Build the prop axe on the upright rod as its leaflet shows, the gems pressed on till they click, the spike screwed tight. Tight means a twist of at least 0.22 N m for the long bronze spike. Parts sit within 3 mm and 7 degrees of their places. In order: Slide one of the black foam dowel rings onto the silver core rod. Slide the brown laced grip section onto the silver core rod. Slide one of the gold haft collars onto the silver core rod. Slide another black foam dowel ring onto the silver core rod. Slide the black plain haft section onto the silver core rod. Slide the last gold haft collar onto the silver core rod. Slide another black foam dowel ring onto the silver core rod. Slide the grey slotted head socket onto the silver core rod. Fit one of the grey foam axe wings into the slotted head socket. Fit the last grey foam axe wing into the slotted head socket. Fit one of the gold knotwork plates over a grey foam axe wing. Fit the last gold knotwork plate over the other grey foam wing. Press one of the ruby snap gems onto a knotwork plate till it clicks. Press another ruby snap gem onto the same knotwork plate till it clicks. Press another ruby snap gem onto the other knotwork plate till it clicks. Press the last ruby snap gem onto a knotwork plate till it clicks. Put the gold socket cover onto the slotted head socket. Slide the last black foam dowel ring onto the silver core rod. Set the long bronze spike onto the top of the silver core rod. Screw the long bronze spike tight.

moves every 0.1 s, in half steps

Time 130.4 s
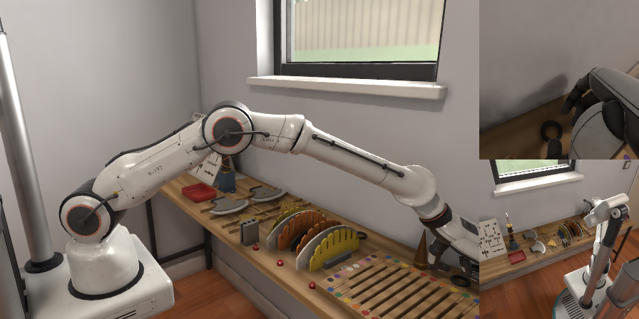C516 R629630429508597521593500464028t523532655i523601656m509561605r486557594l469555584e494531424

R501528508
R499522502
R499514502
R497506500
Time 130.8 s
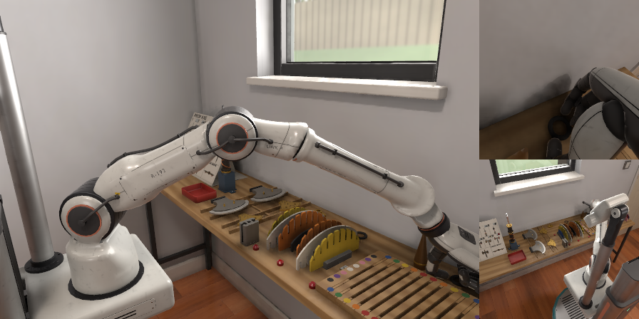C516 R630635430508597521593500464028t523532654i523601656m509561605r486557594l469555584e495534425

hold
hold
Rt501507500i501495500
hold
Ri500495500
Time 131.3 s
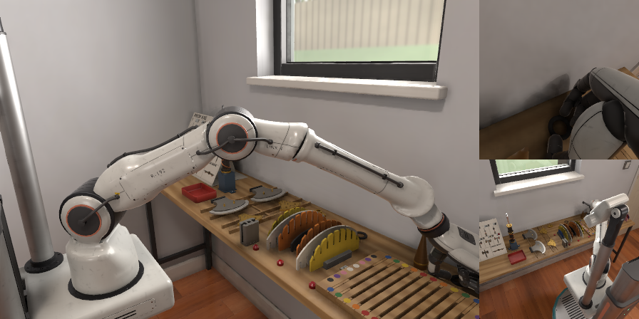C516 R630635430509597521593499464020t524538654i524597656m509561605r486557594l469555584e495534425

Ri500495500
Rt499497500i499500500
Rt499499499i500498499m500500499r500500499l501501499
Rt500502500m500500496r500500496l501501497
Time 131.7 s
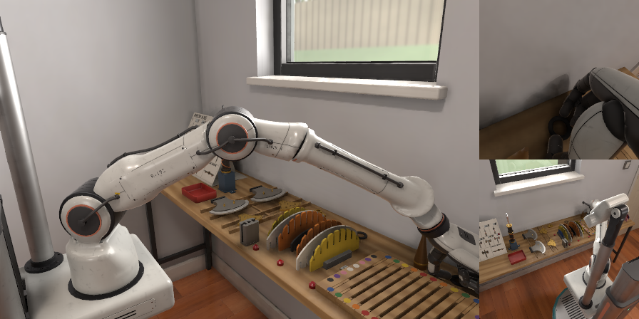C516 R630635430509597521593499464020t524537653i524595656m509561605r486557593l470556584e495534425

Rt500503500i500496499m500500495r500500496l501501496
Rt500503500m500500495r500500496l501501496
Rm500500496r500501496l500501497
R497496500m500500496l500501497
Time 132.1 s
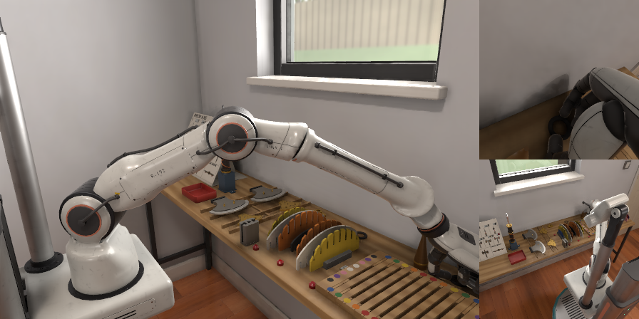C516 R629635430509597521593499464019t524538654i524595656m509562598r486558587l470557579e495534425

R497490500m500501497r500501497
R497478500r500501498
R497466500t500504499i500496499m500501499r500501498
R500460500t500503500i500497500m500500497r500501497l500501498
